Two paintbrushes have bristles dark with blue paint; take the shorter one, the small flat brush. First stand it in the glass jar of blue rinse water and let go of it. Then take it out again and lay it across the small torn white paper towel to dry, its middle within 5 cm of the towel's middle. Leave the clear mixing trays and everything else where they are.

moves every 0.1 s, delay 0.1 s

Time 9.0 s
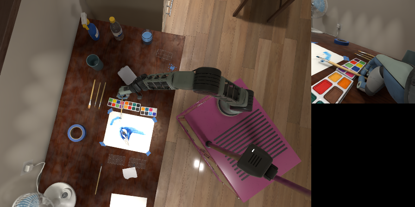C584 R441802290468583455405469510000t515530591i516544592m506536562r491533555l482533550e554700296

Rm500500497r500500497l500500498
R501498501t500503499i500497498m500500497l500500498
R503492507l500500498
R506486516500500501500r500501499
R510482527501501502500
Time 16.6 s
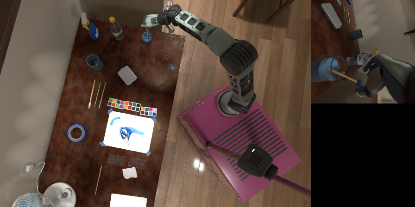C584 R484765400464582544409480463015t514520591i514558592m506536562r492534556l482533550e583685318

hold
hold
hold
R498506503497498497500t500501500i500499500
R495513507495497495500
R494515508495497494500
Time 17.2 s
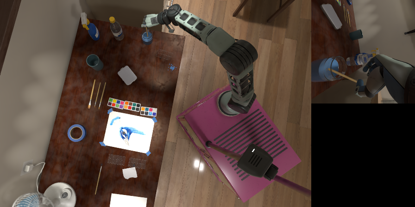C584 R483768401467585540409482462014t515521591i514558592m506536562r492534556l482533550e579688320

R495512507495497495500
R496510505
R496509504
R498505502500500500500
R499503501
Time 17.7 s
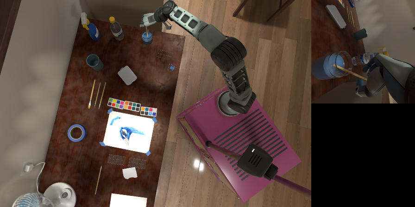C584 R481774404470589535410485460013t515521591i514557592m506536562r492534556l482533550e574693325

hold
hold
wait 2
Rt500504500i501495500
hold
Rt500504500i501495500
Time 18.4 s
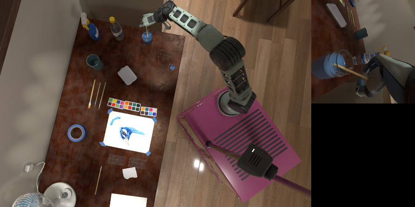C584 R481774404470589535410485460009t515524591i515554592m506536562r492534556l482533550e574693325

Rt500503500i500495500
Ri500495500
Rt500502500i501495500
Rt500502500i501494500
Rt500503500i501495500
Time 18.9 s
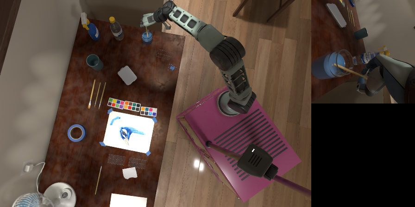C584 R481774404470589535410485460003t515527591i516547592m506536562r492534556l482533550e574693325

Rt500504500i500496499
Rt500504500
Rt500500499
Rt500502498i501497498m500500499r500500499l500500499
R501497500i501496498m500500497r500500497l500500498
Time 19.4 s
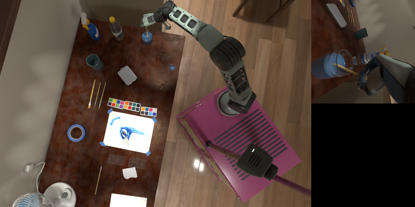C584 R481774404470589535410485460000t515530591i516544592m506536562r492534556l482533550e574693325

R500489503t500504498i501496498
R498479507m500500497l500500498
R496469510t500503499m500500497r500500498l500500498
R495462511
R496461510r500501498l500501499
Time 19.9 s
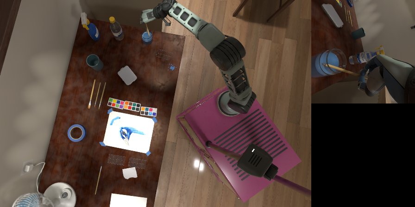C584 R479762409470589535410485460000t514530590i517543592m506536557r492534552l482533546e574693325

R498465508i500497499
R498469506
R499475504
R499486501
R500494500
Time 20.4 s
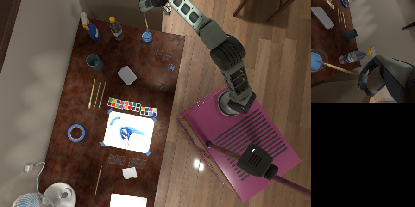C584 R478748412470589535409485460000t514530590i516543592m506536557r492535551l482534546e574693325

hold
hold
R499497486
R497494472
R495493460501500500500
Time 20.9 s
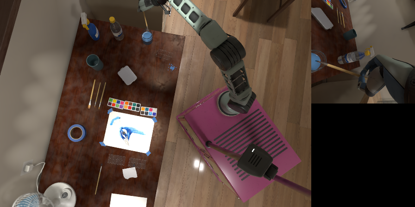C584 R477747408470589535410484460000t514530590i516543592m506536557r492535551l482534546e576690321

R495495453502500500500
R494496447503501501500
R494497445503501502500
R495498443504500502500
R495498445505501502500
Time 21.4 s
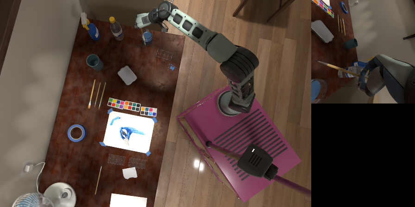C584 R474746381468586539409484460000t514530590i516543592m506536557r492535551l482534546e585681304

R495498444505501502500
R496499444505501502500
R496500443505503503500
R497501444504506504500
R499501446502509505500
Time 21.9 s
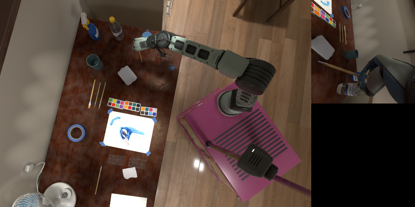C584 R471746351466581549409484463000t514530590i516543592m506536557r492535551l482534546e597675292

R500502450500510505500
R501502457499510505500
R501502467499510504500e503499477
R502501473499509503500t501503499i500497498m500501500e501500476
R501502473498509503500e501500481
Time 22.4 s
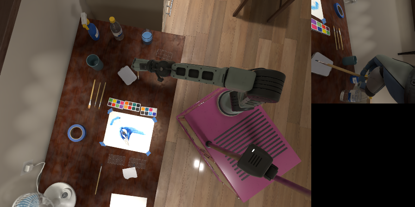C584 R471747327469578555405475481000t514530590i516543592m506536557r492535551l482534546e601673281

R502503469497512504500i501497498e502500487
R502505459496515505500e501501487
R503506453495516505500e498502485
R503507453494517505500
R502508453493517505500
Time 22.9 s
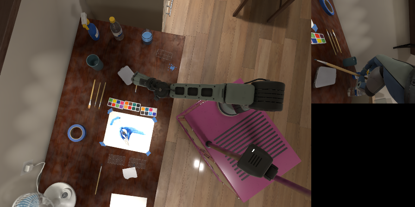C584 R472751306477580555406466510000t515530591i517543592m506537557r492535551l482534546e601674273

R502509454492516505500
R502509453491516505500
R502509453490516505500
R502510455490515505500
R502512454490514506500
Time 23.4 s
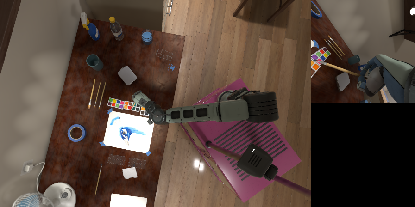C584 R473757280485587546418463544000t515530591i517543592m506537557r492535551l482534546e595677263

R502512455489514507500
R503512456489514507500
R503513455489514507500e491510476
R503514454489513507500e491511475
R502514455489512508500e491511477
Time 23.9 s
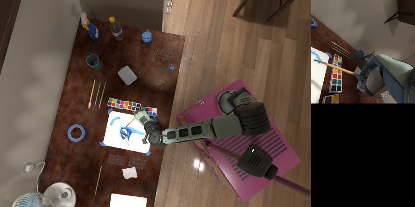C584 R473764258483593533436464568000t515530591i517543592m506537557r492535551l482534546e589683251

R502515455488512509500e491512477
R503516454488513509500
R502516455489513509500
R501516453490513510500
R501517452490512510500
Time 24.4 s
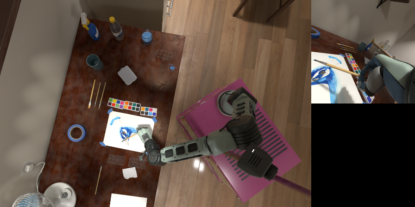C584 R474773230472594517463473589000t515530591i517543592m506537557r492535551l482534546e584690238

R501518451490512510500
R500518451491513510500e486521477
R499518449491512509500e481523481
R498518450492511508500e480525482
R497519449494509508500e482529476
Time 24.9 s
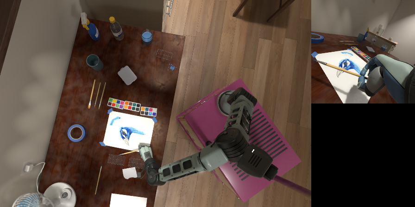C584 R473783205459591509487484598000t515530591i517543592m506537557r492535551l482534546e576703225

R496519450495507507500e484532474
R496518452496505505500e486533475
R496517458498503504500e488532477
R497516464499501503500
R497515470
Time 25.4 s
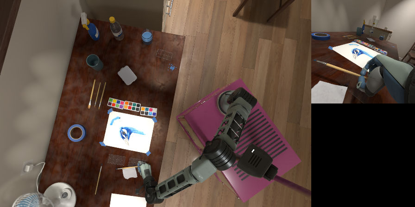C584 R470793179451587508499490599000t515530591i517543592m506537557r492535551l482534546e568720212

R497512477
R498511482
R499506490500499501500
R501502496
R501499500
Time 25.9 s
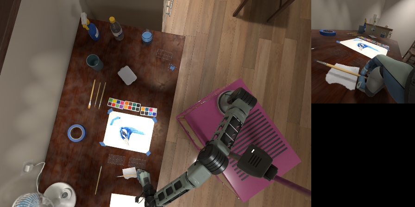C584 R468799169450586508498490599000t515530591i517543592m506537557r492535551l482534546e567728207

hold
hold
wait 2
R501498502
hold
hold
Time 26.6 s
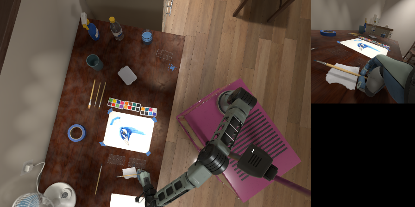C584 R468799170450586508498490600000t515530591i517543592m506537557r492535551l482534546e567728207

hold
R501500500
R501501499500501500500
R502502498500501499500
R502502499499501499500
R502502500499502499500
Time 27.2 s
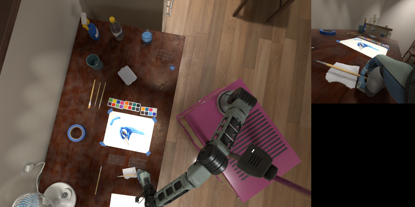C584 R468800170451587508499491600000t515530591i517543592m506537557r492535551l482534546e566729207

R502502499
R502503499500501499500
R501504500
R500505500
R501505500
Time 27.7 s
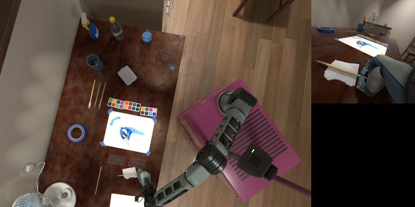C584 R469803169452588508501491600000t515530591i517543592m506537557r492535551l482534546e565731206

R501504500
R501504500
R501505500
R501498500
hold
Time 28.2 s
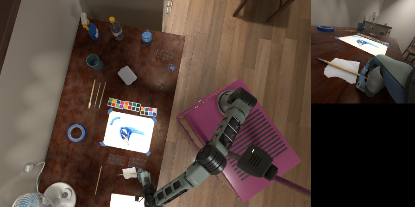C584 R469804169452588508501491600000t515530590i517543592m506537557r492535551l482534546e565731206

hold
hold
hold
hold
R501498500
R501497500
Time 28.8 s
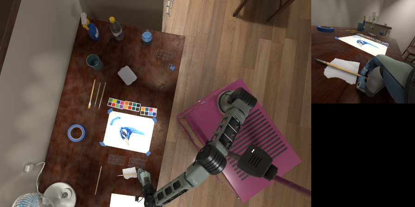C584 R469804169452588508501491600000t515530591i517543592m506537557r492535551l482534546e565731206

hold
hold
hold
R500494500t501501500i500499499
R501488500t501500500i500499500
R501482501t500498500i500502500
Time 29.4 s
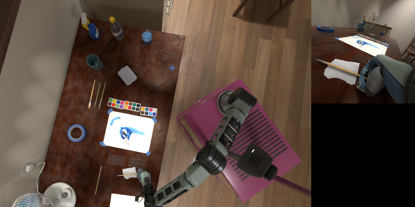C584 R469802169452588508501491600000t515529591i516543592m506537557r492535551l482534546e565730206

R501477501t500497499i500503500
R504470503t500496500i500505500
R509465506t498488500i498515500m500500503r500500502l500500501
R517464512t498482501i497521499m500500504r500499503e509468519
R525466518t498482507i497526506m500500504l500500501e513461525
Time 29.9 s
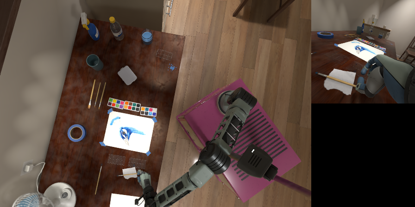C584 R471787171452587508501491600012t514521591i516553592m506537558r492534552l482534546e569720212

R529472521t499483512i498521512r500499502l500500501e517461525
R530479520t500487512i499513511m499500502r500500502l500500501e515466526
R527484519t500492506l501499503e513471524
R524488517i500502502
R521491513t500499500
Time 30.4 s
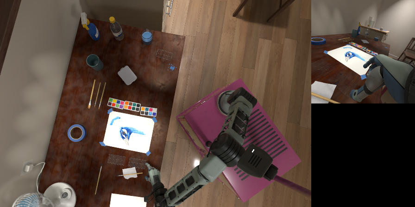C584 R487775182452587508501491600047t513499604i513579605m505537562r492534555l482533550e578702224

R516493510t499499500
R509496506
hold
hold
R501499500
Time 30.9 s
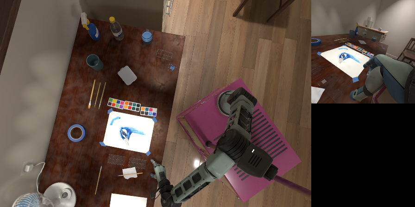C584 R491773185452587508501491600048t512498604i513580605m505537562r492534555l483533550e581698227

hold
hold
hold
hold
hold
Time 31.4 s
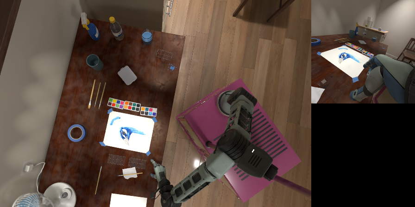C584 R491773185452587508501491600048t512498604i513580605m505537562r492534555l483533550e581698227

hold
hold
hold
hold
hold
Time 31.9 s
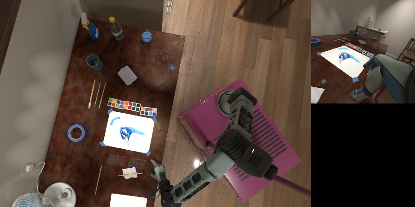C584 R491773185452587508501491600048t512498604i513580605m505537562r492534555l483533550e581698227

done
